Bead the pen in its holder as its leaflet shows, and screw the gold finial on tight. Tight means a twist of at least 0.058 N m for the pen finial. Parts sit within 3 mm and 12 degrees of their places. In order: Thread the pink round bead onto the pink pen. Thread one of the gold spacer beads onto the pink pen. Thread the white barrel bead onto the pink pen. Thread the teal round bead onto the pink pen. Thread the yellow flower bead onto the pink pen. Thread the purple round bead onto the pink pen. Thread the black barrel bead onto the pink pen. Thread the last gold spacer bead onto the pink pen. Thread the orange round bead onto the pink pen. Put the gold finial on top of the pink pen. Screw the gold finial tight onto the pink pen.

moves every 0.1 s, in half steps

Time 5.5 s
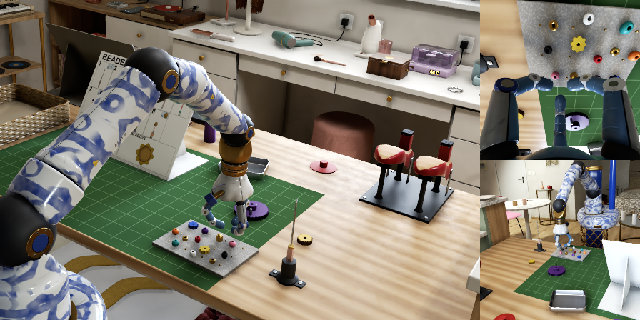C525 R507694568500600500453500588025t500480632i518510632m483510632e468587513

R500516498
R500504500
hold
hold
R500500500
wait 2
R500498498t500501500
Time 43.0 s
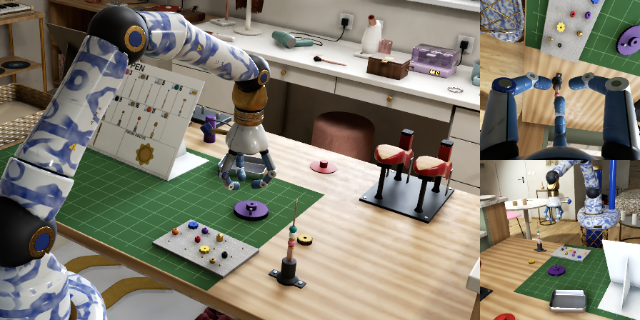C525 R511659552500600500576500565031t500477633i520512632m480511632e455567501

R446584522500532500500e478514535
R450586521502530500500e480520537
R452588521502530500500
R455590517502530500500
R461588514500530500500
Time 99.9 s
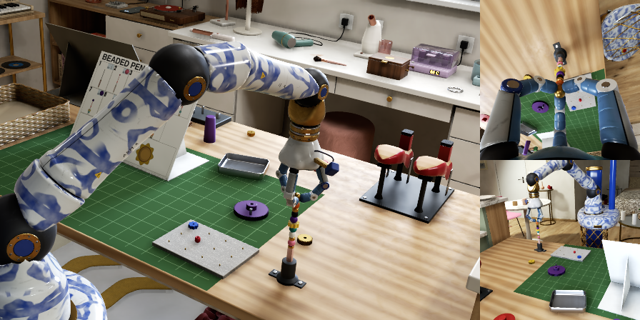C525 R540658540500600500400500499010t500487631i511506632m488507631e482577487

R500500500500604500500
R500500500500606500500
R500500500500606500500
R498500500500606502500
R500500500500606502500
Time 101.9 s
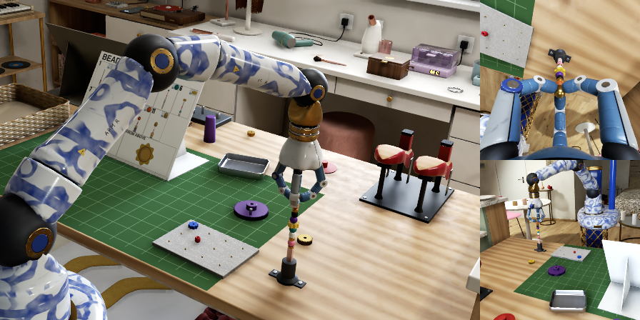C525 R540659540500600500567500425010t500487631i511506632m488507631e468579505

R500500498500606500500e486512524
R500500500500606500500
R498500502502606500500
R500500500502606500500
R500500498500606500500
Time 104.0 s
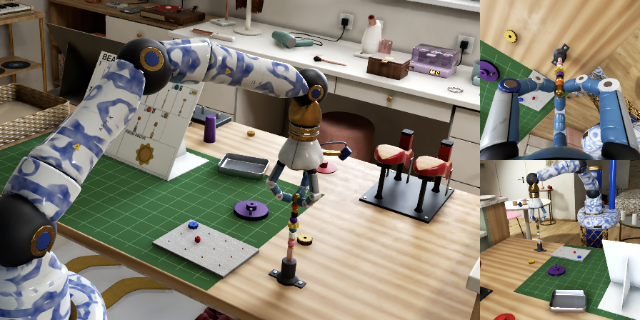C525 R540658540500600500462500407016t500484632i513507632m486508631e465582512

R500500500498396500500t500497500i503501500m497501500
R500498500500394500500i503502500m498501500
R500498500500394500500t500499501m499501501
R500500500500394500500i501501501m499501501
R500498500500394500500
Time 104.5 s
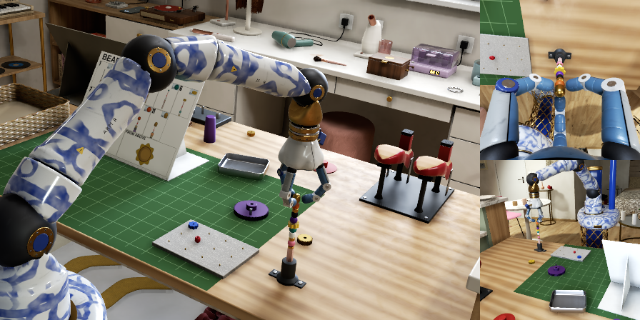C525 R540658540500600500557500418022t500481632i517509632m484509632e467579507

R500498500500394500500
R500500500500394500500
R500500500498396500500t500499500
R500498500498394500500
R500498500500394500500
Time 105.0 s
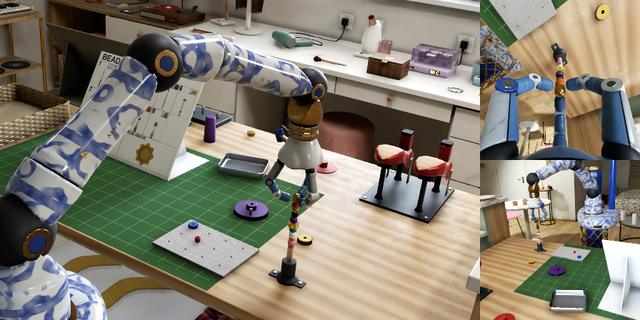C525 R540658540500600500600500504023t500480632i517509633m483510632e470577502

R500500500500394500500
R500500500500396500500
R500498500500394500500
R500498500498394500500
R500500500498394500500
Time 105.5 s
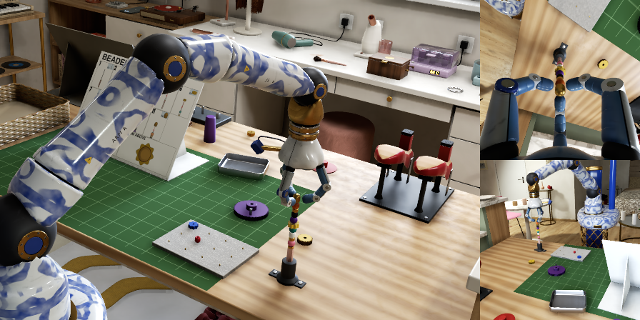C525 R540658540500600500551500586023t500480632i517509633m483510632e474576497

R500500500500396500500
R500500500500396500500
R498500500500394500500
R500500500498394500500
R500498500498394500500
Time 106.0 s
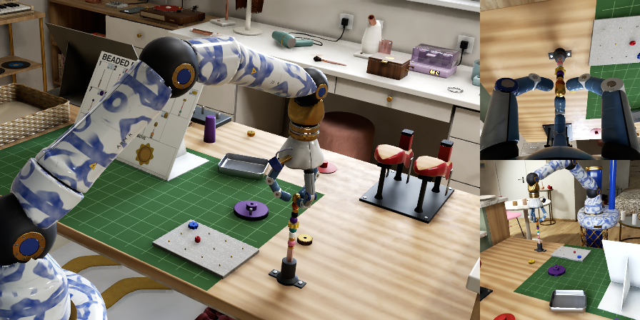C525 R540658540500600500456500590023t500480632i517509633m483510632e477576492

R500500500500394500500
R500500500500394500500
R500500500500394500500
R498498500500396500500
R498498500500396498500e506498489
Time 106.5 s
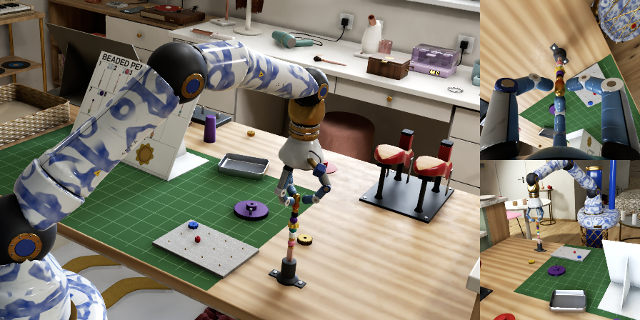C525 R540658540500600500401500512023t500480632i517509633m483510632e481577488

R500498500500400498500t500503500i497499500m502499500
R500500500500428500500t500505500i495498500m504498500
R500500498500462500500t500505500i495497500
R500500500500484500500t500504500i495497499m504498500
Rt500504500i495497499m504498500
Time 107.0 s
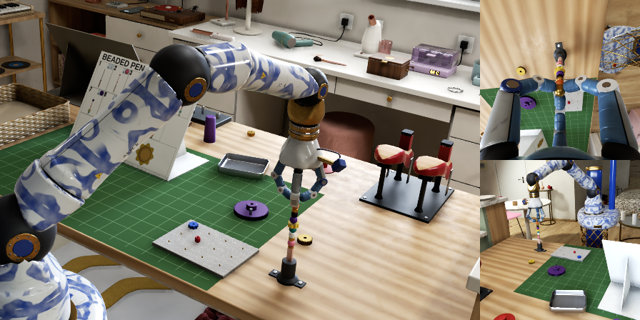C525 R540658540500600500406500466013t500485633i512507633m487508633e482577486

Rt500501499i498498498m502499499
Rt500504497i493496495m506496496
R500500500500502500500t500507494i489493491m510494492
R500500500500512500500t500506496i491495494m508495494
R500500500500528500500i492495494
R500500500500560500500t500505497
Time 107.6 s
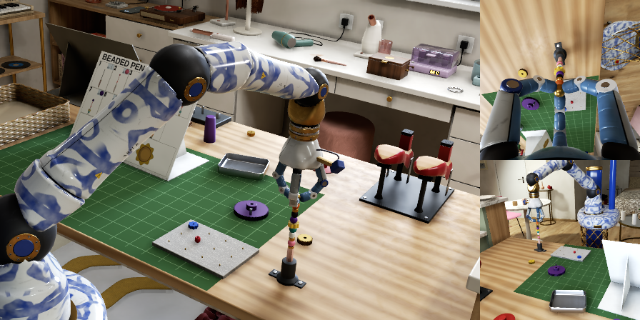C525 R540658540500600500403500476011t500486632i511506632m488507632e482577487

R500500500500590500500m508496494
R500500500500604500500t500506496i490494493m509495493
R500500500502606500500t500507495i489494492m510494492
R500500500502606500500t500508495
R500500500500606500500
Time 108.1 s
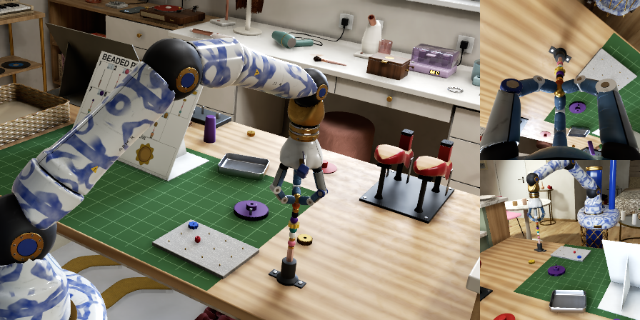C525 R540658540500600500423500563010t500486632i511506632m488507631e478576490

R500500502500606502500
R500500500502606502500
R500500498502606500500
R500500500500606500500
R500500502500606500500
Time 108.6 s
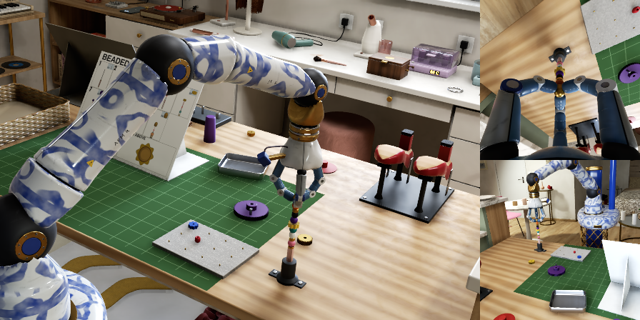C525 R540658540500600500511500599010t500486632i511506632m488507631e475576495

R500500500500606500500
R500500498502606500500
R500500500502606500500
R500500500500606500500
R500500500500606500500
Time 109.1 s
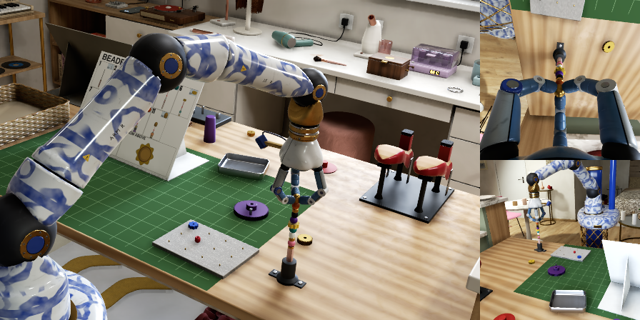C525 R540658540500600500590500544010t500486632i511506632m488507631e472577500

R500500500502606500500
R500500500502606500500
R498500500500606500500
R500500500500606500500
R500500500502606500500
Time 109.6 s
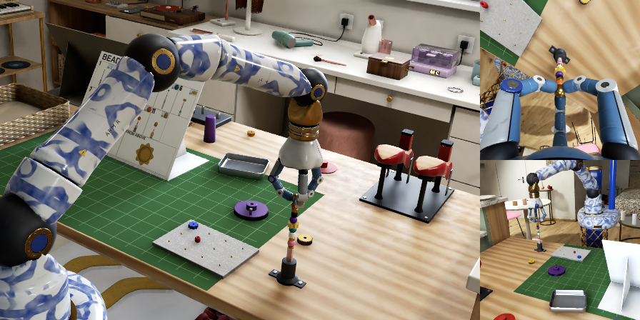C525 R540658540500600500586500448010t500486632i511506632m488507631e469578504

R500500500502606500500
R500500500500606500500
R500500500500606500500
R500500500502606500500
R500500500502606500500
